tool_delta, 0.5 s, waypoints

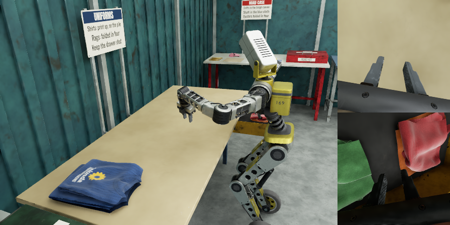R 700 884 2044, 31 89 32, 30 -42 86, 29. L 84 661 1534, 11 92 36, 66 21 -72, 39. Base. Camera 1620, -2 37 93, 100 5 0

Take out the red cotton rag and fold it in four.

R496515505510503501509 L500500500 B500500500
